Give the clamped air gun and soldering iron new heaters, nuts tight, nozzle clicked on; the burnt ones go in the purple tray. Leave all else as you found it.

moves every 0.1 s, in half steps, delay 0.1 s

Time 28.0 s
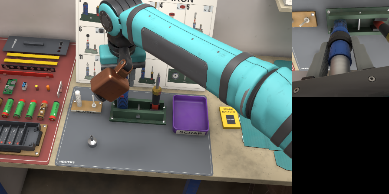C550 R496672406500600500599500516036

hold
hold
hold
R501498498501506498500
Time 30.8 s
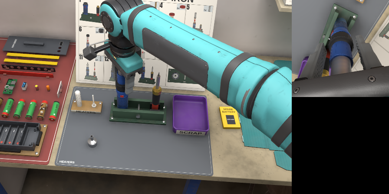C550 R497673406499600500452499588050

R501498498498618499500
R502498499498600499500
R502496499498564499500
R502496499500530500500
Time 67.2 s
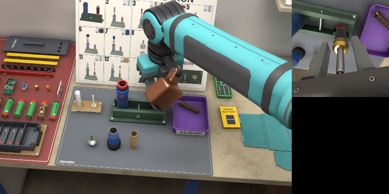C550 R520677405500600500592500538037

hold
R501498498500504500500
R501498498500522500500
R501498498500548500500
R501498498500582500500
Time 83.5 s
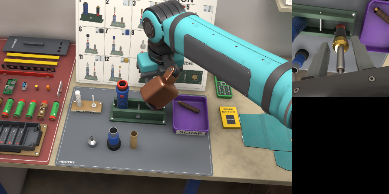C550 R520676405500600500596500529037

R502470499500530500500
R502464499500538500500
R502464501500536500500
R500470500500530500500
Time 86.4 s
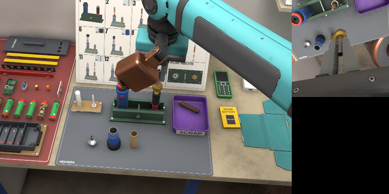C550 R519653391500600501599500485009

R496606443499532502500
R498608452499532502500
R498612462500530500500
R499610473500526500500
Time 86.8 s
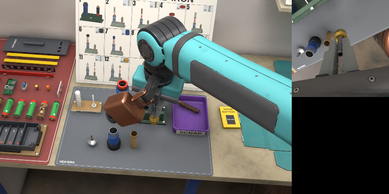C550 R518672380500600501594500465009

R500596485500518500500
R502578492499510502500
R501558496
R502544499
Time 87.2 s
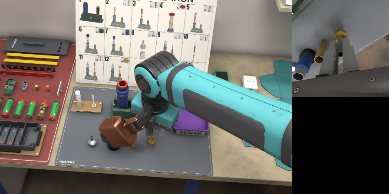C550 R517691377500600500588500453009

R501532498
R502524499
R501514498
hold
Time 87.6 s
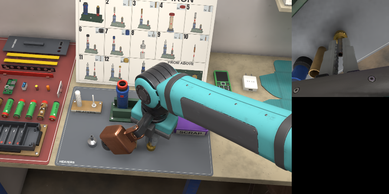C550 R517698376500600500588500452009

hold
R500498500500500500523
hold
hold
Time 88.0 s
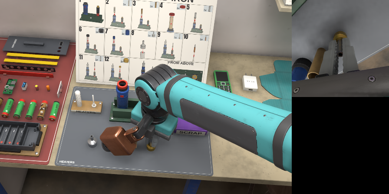C550 R517699376500600500588500452012

hold
R502496499
R502486499
R501470502500502500500
R503442513500506500500
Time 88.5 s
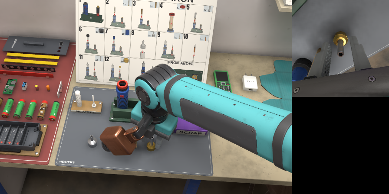C550 R518698377500600500588500452032

R503418528500512500500
R505398543500516500500
R507390552500518500492
R508386558500518500500
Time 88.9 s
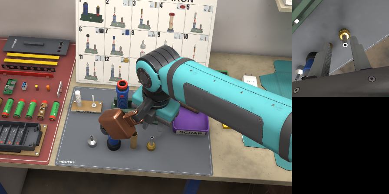C550 R518686381500600500585500447032

R507388560500518500500
R508390564501516498500
R507398566501512498500
R507414566
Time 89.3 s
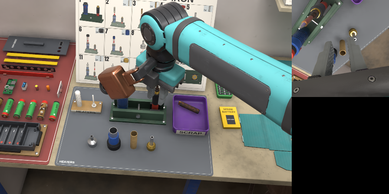C550 R519665392500600500578500438024

R507438560
R504476547
R504510532
R502544515
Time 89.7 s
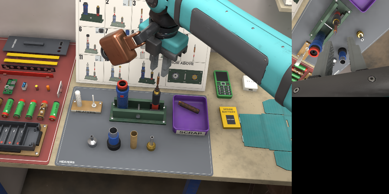C550 R520653403500600500577500436024

R503560505502500501500
R501558498
R501544498
R501524498
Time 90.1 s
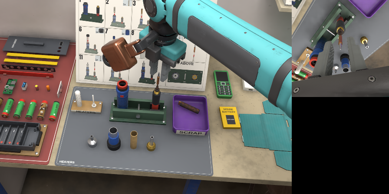C550 R520663405500600500577500436024

hold
hold
hold
R501498498500500500476
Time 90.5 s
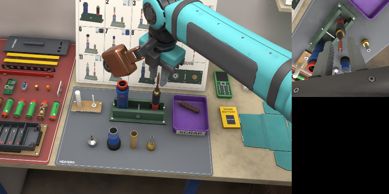C550 R520666405500600500577500436024

hold
hold
hold
R501494498
R501484498
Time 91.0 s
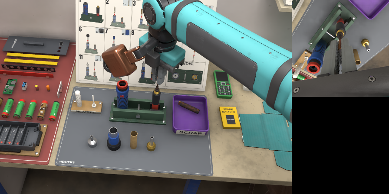C550 R520666405500600500577500436006

R501468498
R502450499
R503438497
R505454487500502500500
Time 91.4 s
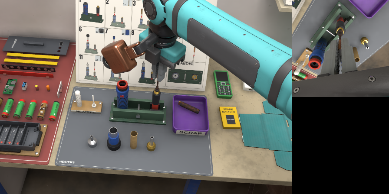C550 R520662405500600500577500436006

R507484473
R513526452500504500500
R519556437500504500500
R524580426500506500500
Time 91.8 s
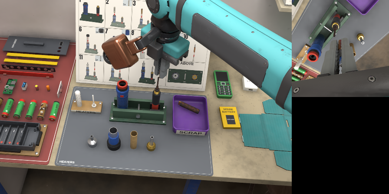C550 R521658401500600500576500435006

R524592424499506502500
R522600425499508502500
R521604429500508500500
R519606435500508500500
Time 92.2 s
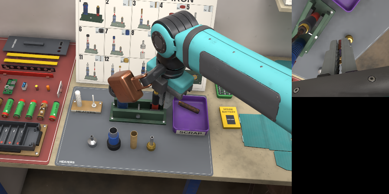C550 R525674388500600500573500432006

R519606443500506500500
R513596458
R509582473500504500500
R503560488
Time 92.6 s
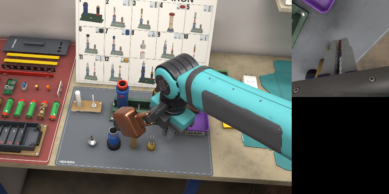C550 R528694377500600500570500429006

R502538494
R501516498
hold
hold
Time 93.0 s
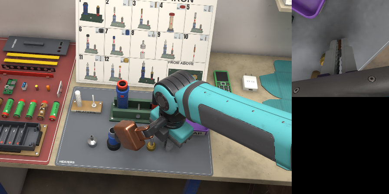C550 R529703376500600500569500428006

hold
R502500499500500500518
hold
hold
hold
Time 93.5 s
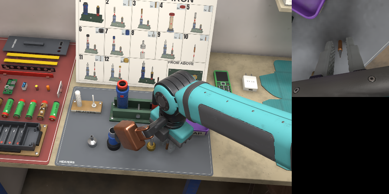C550 R529703376500600500569500428024

R500494500
R500484500
R500468500502502499500
R501442504506510493500
R501418511511518488500
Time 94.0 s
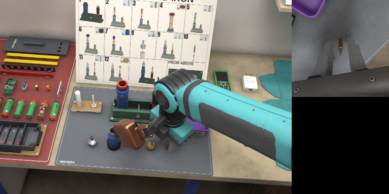C550 R529701376501600500569500428024

R499400520515524483500
R497392528516528479500
R493394535516530477500
R491400543515532475500
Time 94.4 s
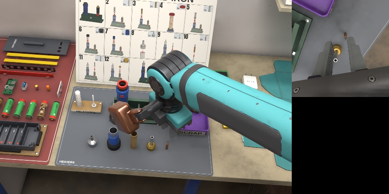C550 R528684379510599508559500419024

R489404549515532473500
R488408555513532473500
R486414560512530472500
R482422568511530474500
